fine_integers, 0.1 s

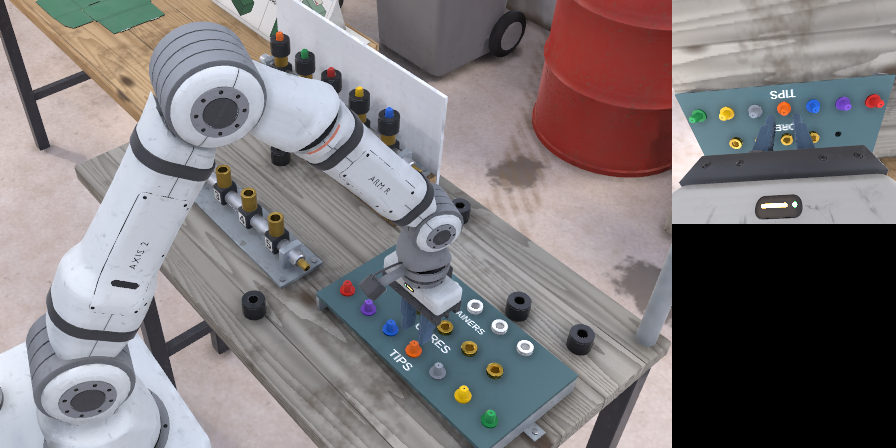R 500 -113 95, -1 0 -100, -7 100 0, 24. Base. Camera -29 -668 1048, 41 59 -70, 82 -58 -1
50024,-11254,9540,1024,-31343,-54,2434,0,0,0

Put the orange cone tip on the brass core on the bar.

50048,-11254,9122,1013,-31346,-29,2434,23,1,0
